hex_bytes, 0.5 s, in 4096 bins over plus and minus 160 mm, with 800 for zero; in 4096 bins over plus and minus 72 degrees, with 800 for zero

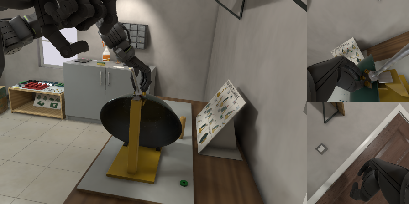R -61 29 265, 63 77 -10, 76 -64 -11, 11, tips 14 23 91, 14 56 92, 5 36 62, -8 34 55, -17 33 50. L -28 223 759, 0 100 0, -92 0 -38, 12, tips 12 -27 105, 18 -52 105, 3 -51 105, -11 -52 102, -23 -54 91. Base. Camera 538, 3 33 94, 100 -8 0

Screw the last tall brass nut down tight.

800800800800800800DDB800800800800800800800800800800800800800800800808805814800800800F9E8027B57FE80083D7F78008508078008378007FE84A800800800800
